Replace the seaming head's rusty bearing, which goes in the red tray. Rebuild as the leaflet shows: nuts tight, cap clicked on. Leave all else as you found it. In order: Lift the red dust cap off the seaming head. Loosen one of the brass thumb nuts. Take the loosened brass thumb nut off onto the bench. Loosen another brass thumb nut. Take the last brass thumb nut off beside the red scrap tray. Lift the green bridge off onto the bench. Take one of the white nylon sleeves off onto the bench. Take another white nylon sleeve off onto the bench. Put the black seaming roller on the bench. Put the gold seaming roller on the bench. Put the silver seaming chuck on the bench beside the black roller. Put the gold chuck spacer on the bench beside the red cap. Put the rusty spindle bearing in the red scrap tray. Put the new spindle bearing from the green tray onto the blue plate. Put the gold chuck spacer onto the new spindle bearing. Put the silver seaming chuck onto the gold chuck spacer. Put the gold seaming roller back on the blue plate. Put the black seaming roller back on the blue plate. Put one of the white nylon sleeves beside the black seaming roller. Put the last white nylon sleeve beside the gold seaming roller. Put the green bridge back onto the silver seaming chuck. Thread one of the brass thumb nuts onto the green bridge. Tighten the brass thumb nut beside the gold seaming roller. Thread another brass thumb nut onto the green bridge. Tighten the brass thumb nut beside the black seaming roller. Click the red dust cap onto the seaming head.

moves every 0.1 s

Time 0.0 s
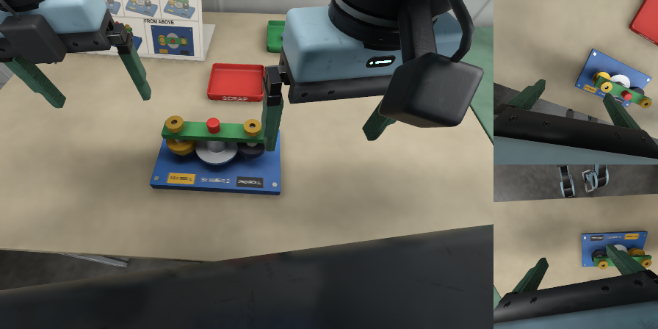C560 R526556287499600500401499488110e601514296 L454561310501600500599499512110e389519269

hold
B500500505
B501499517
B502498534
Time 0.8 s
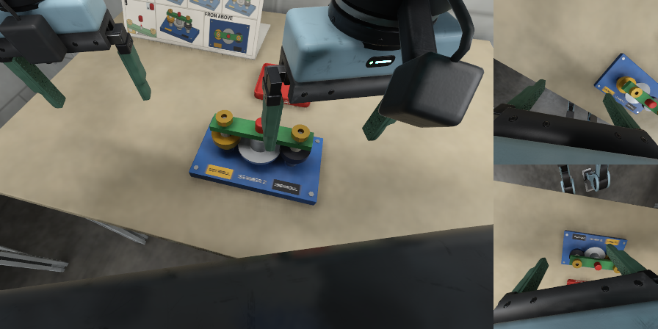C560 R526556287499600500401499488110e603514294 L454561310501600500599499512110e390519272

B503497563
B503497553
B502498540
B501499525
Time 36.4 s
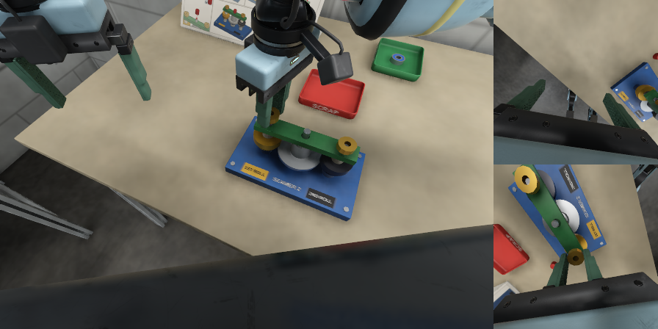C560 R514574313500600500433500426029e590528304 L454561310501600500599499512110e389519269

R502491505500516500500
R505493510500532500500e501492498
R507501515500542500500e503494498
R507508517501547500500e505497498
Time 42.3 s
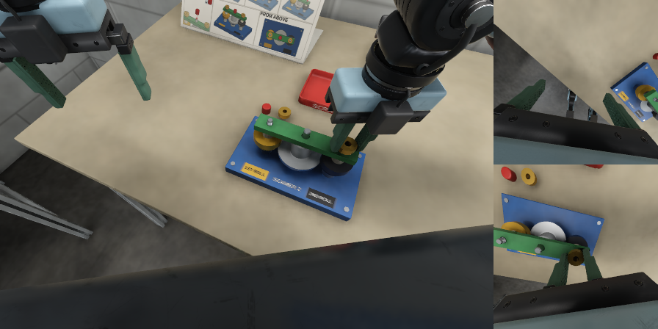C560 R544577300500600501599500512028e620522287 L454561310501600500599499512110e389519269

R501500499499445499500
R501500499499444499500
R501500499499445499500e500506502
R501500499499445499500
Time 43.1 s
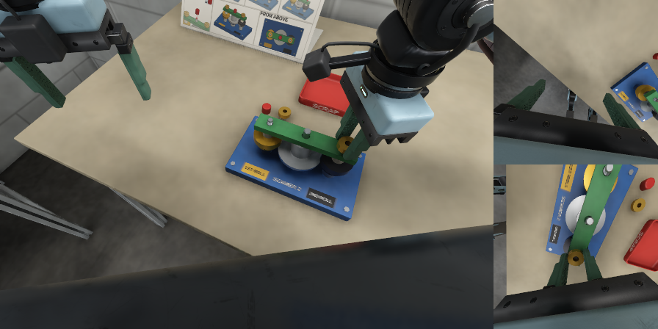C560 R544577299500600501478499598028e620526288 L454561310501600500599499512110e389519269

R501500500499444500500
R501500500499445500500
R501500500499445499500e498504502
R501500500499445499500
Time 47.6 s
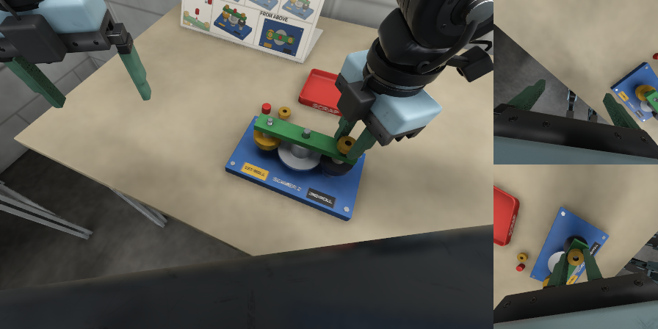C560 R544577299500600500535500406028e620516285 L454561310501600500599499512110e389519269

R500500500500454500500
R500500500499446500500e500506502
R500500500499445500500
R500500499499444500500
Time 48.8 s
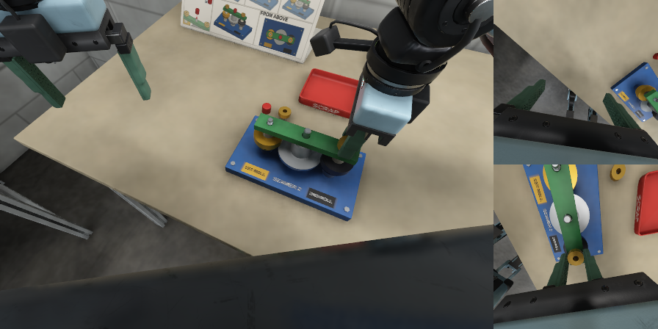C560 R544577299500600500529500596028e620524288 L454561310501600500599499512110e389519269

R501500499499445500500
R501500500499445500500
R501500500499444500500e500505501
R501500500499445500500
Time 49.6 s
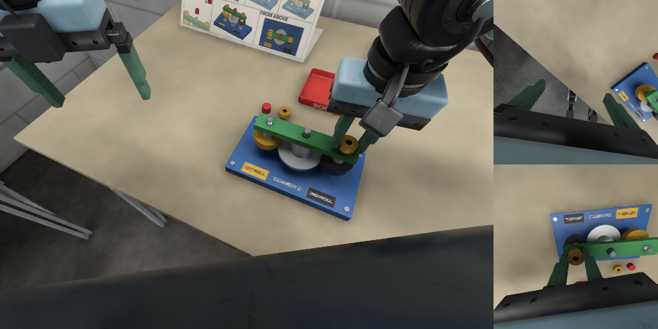C560 R544576299500600500402500519028e620528289 L454560310501600500599499512110e389519269

R500500500499445500500e500503501
R500500500499445500500
R500500500500445500500
R500500500499445500500
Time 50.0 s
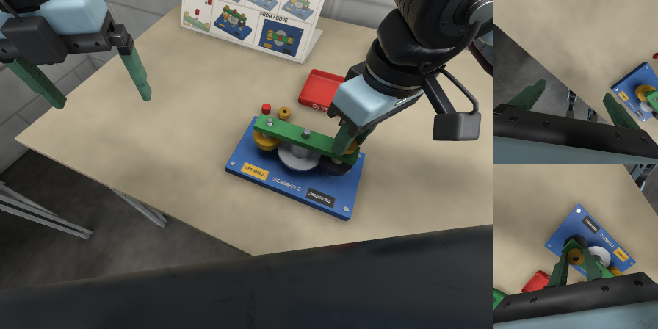C560 R544577299500600500420500440028e620531289 L454561310501600500599499512110e389519269

R500500500499448500512e499503502
R500500500500468500500
R500500499500493500500
R500500500500522500500
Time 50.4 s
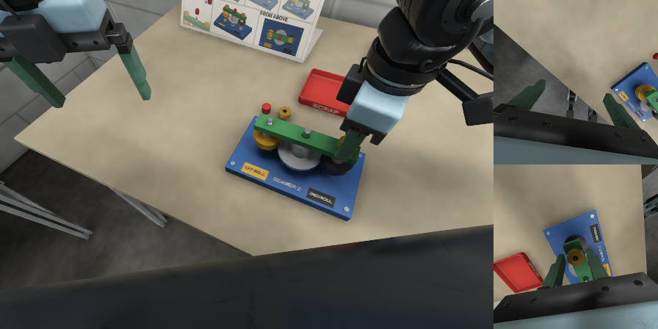C560 R544577299500600500443500418040e620532290 L454561310501600500599499512110e389519269

R500500500500544500500
R500500500501553500500e501493498
R500500500501555500500
R500500500500555500500
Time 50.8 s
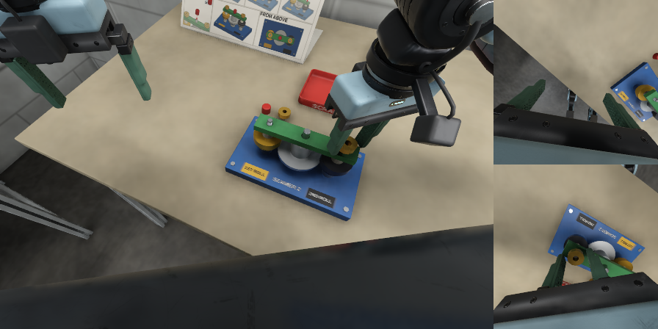C560 R544577299500600500401500483040e620530289 L454561310501600500599499512110e389519269

R500500500500556500500e499494499
R500500500500555500500
R500500500501555500500
R500500500501556500500e499495499
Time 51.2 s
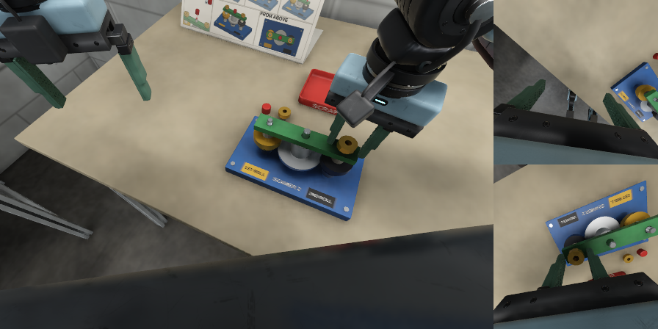C560 R544577299500600500422500562040e620529289 L454561310501600500599499512110e389519269

R500500500500555500500
R500500500500555500500e500492498
R500500500501554500500
R500500500501555500500
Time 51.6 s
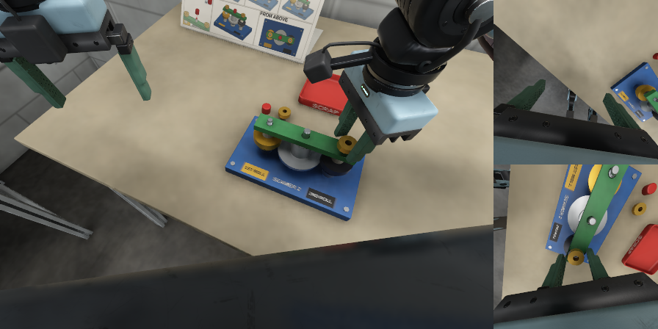C560 R544577299500600500493500600040e620525288 L454561310501600500599499512110e389519269

R500500500500556500500e500493498
R500500500500555500500
R500499500501555500500
R500500500501555499500
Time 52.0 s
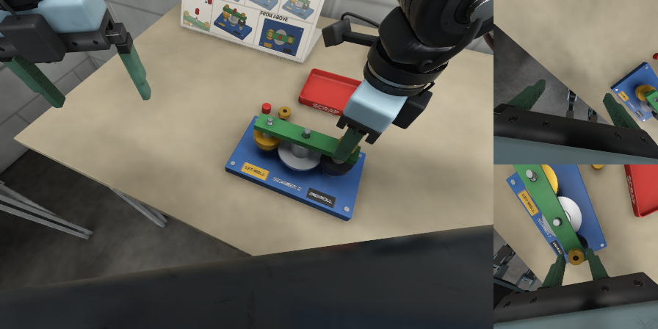C560 R544577299500600500569500572040e620523287 L454561310501600500599499512110e389519269

R500500500500555500500e498494499
R500500500500556500500
R501500500501555500500e500492497
R500500500501555500500
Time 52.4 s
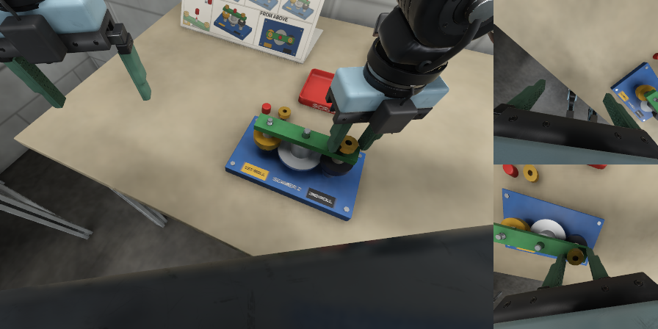C560 R544577299500600500600500497040e620520286 L454561310501600500599499512110e389519269

R500500500500555500500
R500500500500555500500e500493498
R500500500501555500500
R500499500501555499500
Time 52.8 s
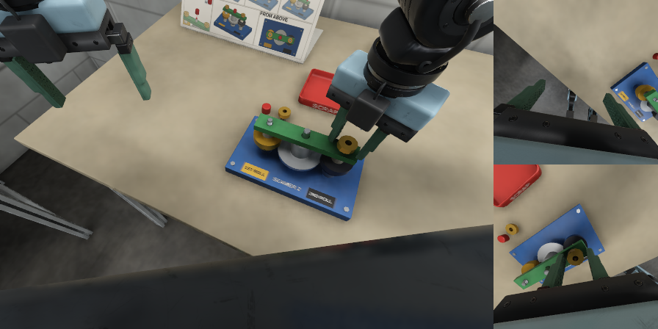C560 R544577299500600501565501424040e620518286 L454561310501600500599499512110e389519269

R500500500500551500478e498492498
R500500500500533500500
R500500500500512500500
hold
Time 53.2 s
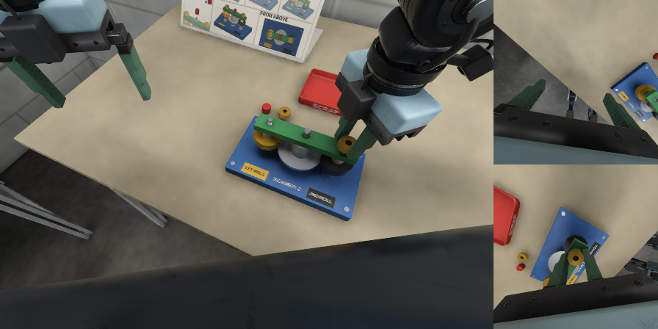C560 R544577299500600500530500405028e619515285 L454561310501600500599499512110e389519269

R500500500500500500500
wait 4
R500500500500477500500
R500500500499453500500
R500500500499445500500e501507502
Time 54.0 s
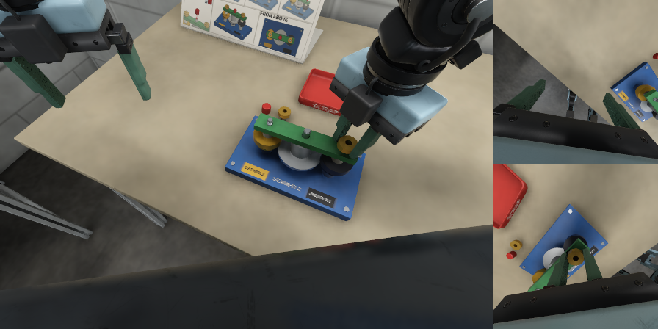C560 R544577299500600500561500420028e620517286 L454561310501600500599499512110e389519269

R500500500499445500500
R500500500499445500500
R500500499499444500500e500506502
R500500499499445500500
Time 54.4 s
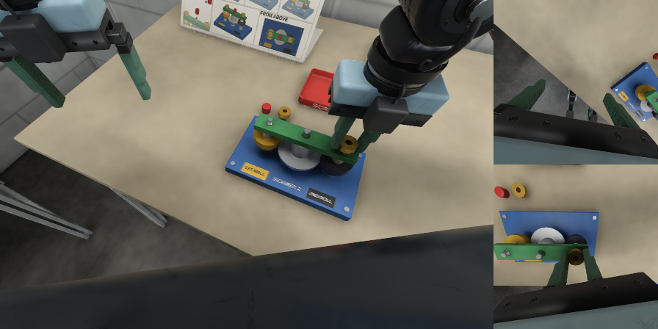C560 R544577299500600500600500492028e620520286 L454561310501600500599499512110e389519269

R500500499499445500500e501504501
R501500499499445500500
R501500499499445499500
R501500499499444499500e500505502
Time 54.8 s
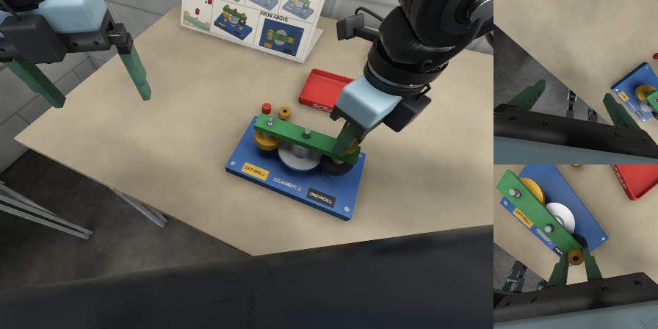C560 R544577299500600501573500568028e620523287 L454561310501600500599499512110e389519269

R500500499499445500500
R501500499499444500500
R501500499499444500500e500505501
R501500499499444500500
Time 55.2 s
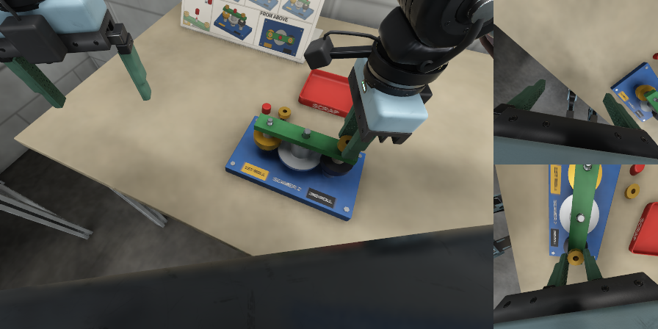C560 R544577299500600501498499600028e620525288 L454561310501600500599499512110e389519269

R501500500499445499500
R501500500499445499500e499505502
R500500500499445499500
R500500500499445499500e499504502
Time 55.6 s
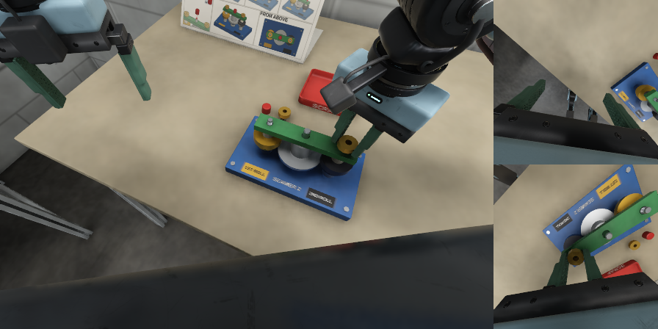C560 R544577299500600501425499566028e620528288 L454561310501600500599499512110e389519269

R500500500498444500500
R500500500498445499500e499503502
R500500500499444499500
R500500500500444500500
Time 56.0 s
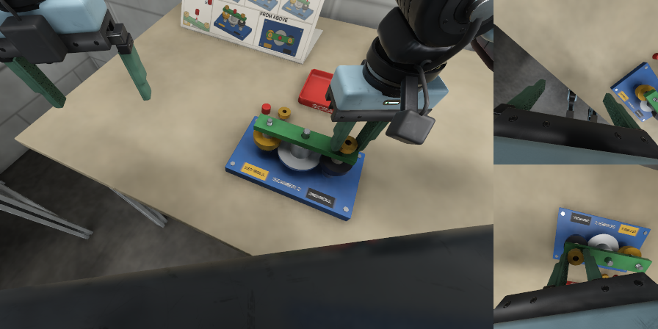C560 R544577300500600500401500488028e620530289 L454561310501600500599499512110e389519269

R500500500500444500500e499505501
R500500500499445500500
R500500500499449500512
R500500500500468500500
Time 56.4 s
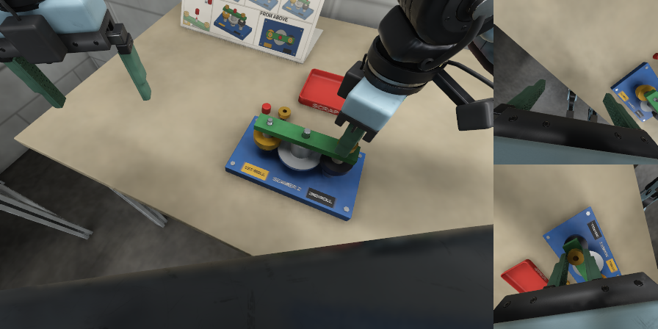C560 R544576299500600500441500419034e620533290 L454561310501600500599499512110e389519269

R500500500500493500500
R500500500500522500500e501495499
R500500500500544500500
R500500500500554500500e500493498
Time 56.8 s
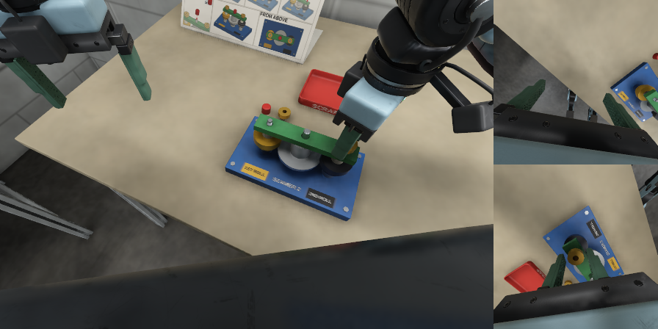C560 R544577300500600500423500436040e620532290 L454561310501600500599499512110e389519269

R500501500500556500500
R500500500501555500500
R500500500501555499500e501494499
R500500500500556500500
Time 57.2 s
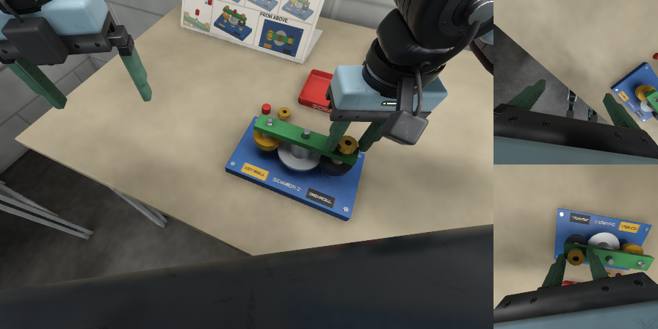C560 R544577300500600500401500514040e620530289 L454561310501600500599499512110e389519269

R500499500500555500500e501493498
R500499500501555500500
R500500500501555500500
R500500500500555500500e501494498
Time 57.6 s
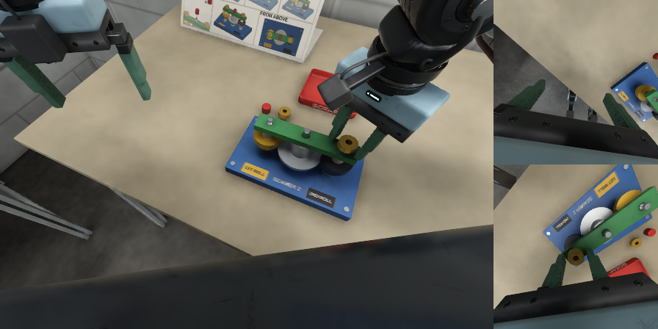C560 R544576299500600500444500583040e620527288 L454561310501600500599499512110e389519269

R500500500500556500500
R500500500501555500500
R500500500501555500500e500492498
R500500500500555500500
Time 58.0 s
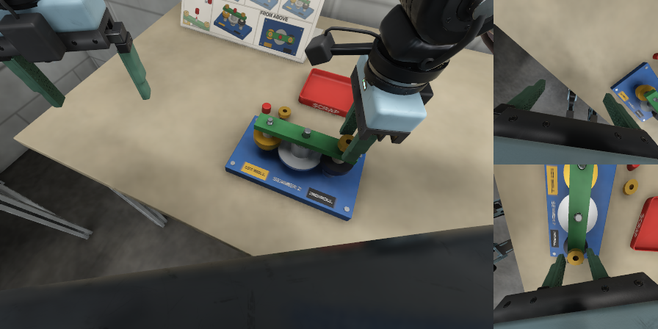C560 R544576299500600500524500597040e620524287 L454561310501600500599499512110e389519269

R500500500500555500500
R500501500500555500500
R500500500501555499500e500491498
R500499500501556499500
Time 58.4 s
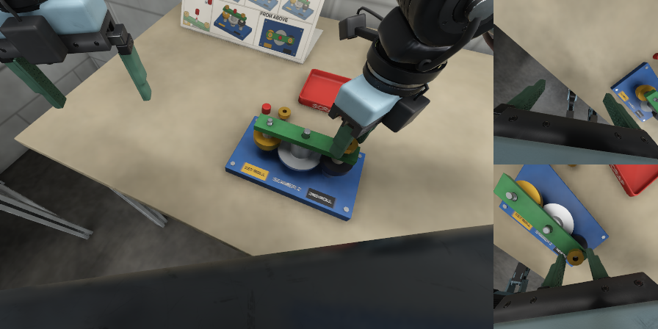C560 R544577299500600500588500547040e620522287 L454561310501600500599499512110e389519269

R500499500501555500500
R500500500501554500500
R501500500500555500500e501492497
R500500500500555500500
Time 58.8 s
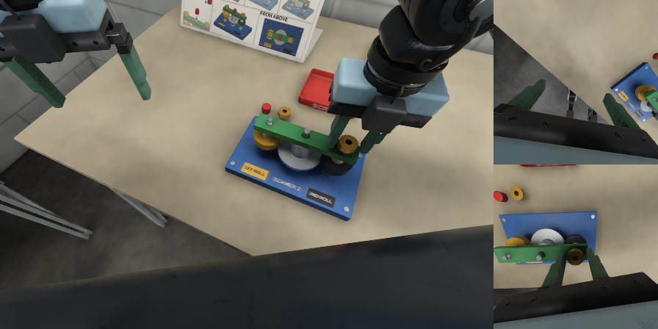C560 R544576299500600500594500466040e620519286 L454561310501600500599499512110e389519269

R500500500501555500500
R500500500501555500500e499493498
R500500500500551500478
R500500500500533500500
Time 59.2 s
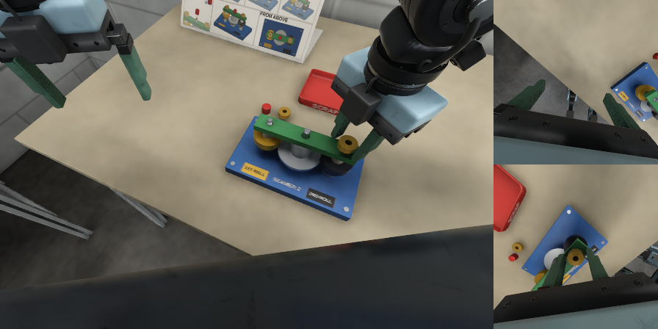C560 R544577299500600500540500408033e620516285 L454561310501600500599499512110e389519269

hold
R500500500500502500500
hold
hold
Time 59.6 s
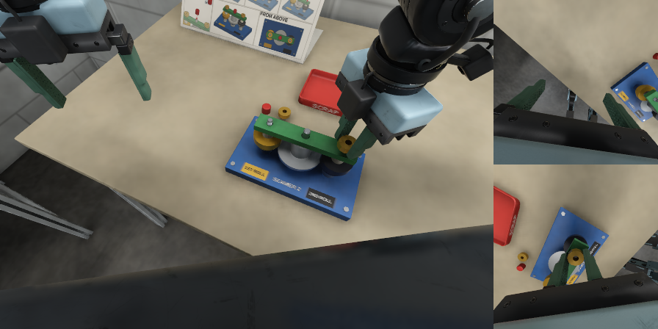C560 R544577299500600500530500405028e620516285 L454561310501600500599499512110e389519269

R500500500500476500500
R500500500500453500500e500504501
R500500500499445500500
R500500500499445500500
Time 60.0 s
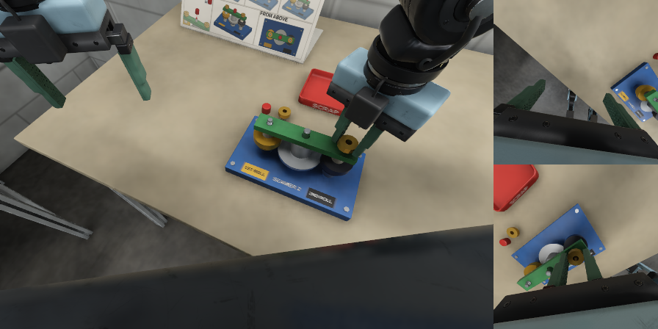C560 R544576299500600500576500435028e620518286 L454561310501600500599499512110e389519269

R500500499499445500500e500506502
R500500499499445500500
R500500499499444500500e499505502
R500500499499445500500
